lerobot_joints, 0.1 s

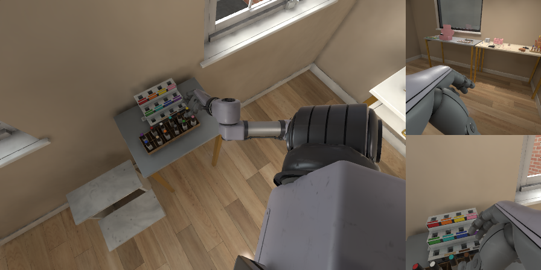R joints -35 34 124 -17 -50 116, 386 -411 989, 59 28 -75, 43 -90 0, 47, tips 15 15 125, 23 78 126, 5 78 125, -11 40 66, -27 38 60. L joints 4 5 105 -40 -75 103, 515 412 1033, 63 9 -77, 4 -100 -9, 96, tips 15 12 123, 26 -105 124, 5 -106 125, -16 -106 122, -40 -102 103. Torso joints 645. Base. Camera 181 -55 1655, 14 -37 -92, -94 -35 0
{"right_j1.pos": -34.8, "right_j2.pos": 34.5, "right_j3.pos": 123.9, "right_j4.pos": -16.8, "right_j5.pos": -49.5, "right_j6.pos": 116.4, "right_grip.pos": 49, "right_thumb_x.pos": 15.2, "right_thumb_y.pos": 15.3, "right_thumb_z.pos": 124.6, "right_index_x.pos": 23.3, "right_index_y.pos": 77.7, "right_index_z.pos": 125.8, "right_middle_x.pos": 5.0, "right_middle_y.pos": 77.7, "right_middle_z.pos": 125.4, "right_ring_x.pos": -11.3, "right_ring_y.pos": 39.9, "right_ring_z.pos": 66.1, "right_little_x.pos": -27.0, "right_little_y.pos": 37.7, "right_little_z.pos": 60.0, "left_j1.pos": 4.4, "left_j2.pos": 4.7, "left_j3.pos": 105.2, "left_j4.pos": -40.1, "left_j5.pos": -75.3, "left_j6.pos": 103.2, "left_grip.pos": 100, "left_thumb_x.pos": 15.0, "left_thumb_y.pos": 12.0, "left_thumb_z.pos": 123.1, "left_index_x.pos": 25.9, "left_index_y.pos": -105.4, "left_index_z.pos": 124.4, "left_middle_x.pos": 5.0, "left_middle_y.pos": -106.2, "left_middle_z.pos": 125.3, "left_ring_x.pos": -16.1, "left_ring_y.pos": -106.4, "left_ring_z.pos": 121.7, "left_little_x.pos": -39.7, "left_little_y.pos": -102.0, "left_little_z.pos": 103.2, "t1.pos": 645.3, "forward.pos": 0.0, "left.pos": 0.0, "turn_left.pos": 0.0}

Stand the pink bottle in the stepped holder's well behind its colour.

{"right_j1.pos": -32.5, "right_j2.pos": 32.2, "right_j3.pos": 122.9, "right_j4.pos": -15.7, "right_j5.pos": -49.5, "right_j6.pos": 112.6, "right_grip.pos": 32, "right_thumb_x.pos": 15.2, "right_thumb_y.pos": 24.3, "right_thumb_z.pos": 124.6, "right_index_x.pos": 22.5, "right_index_y.pos": 69.6, "right_index_z.pos": 125.7, "right_middle_x.pos": 5.0, "right_middle_y.pos": 69.7, "right_middle_z.pos": 125.3, "right_ring_x.pos": -11.2, "right_ring_y.pos": 39.9, "right_ring_z.pos": 66.0, "right_little_x.pos": -26.8, "right_little_y.pos": 37.3, "right_little_z.pos": 60.3, "left_j1.pos": 4.3, "left_j2.pos": 4.5, "left_j3.pos": 105.2, "left_j4.pos": -40.2, "left_j5.pos": -75.3, "left_j6.pos": 103.2, "left_grip.pos": 100, "left_thumb_x.pos": 15.0, "left_thumb_y.pos": 11.9, "left_thumb_z.pos": 123.1, "left_index_x.pos": 25.9, "left_index_y.pos": -105.4, "left_index_z.pos": 124.4, "left_middle_x.pos": 5.0, "left_middle_y.pos": -106.2, "left_middle_z.pos": 125.3, "left_ring_x.pos": -16.1, "left_ring_y.pos": -106.4, "left_ring_z.pos": 121.7, "left_little_x.pos": -39.7, "left_little_y.pos": -102.0, "left_little_z.pos": 103.2, "t1.pos": 645.4, "forward.pos": 0.0, "left.pos": 0.1, "turn_left.pos": 0.0}
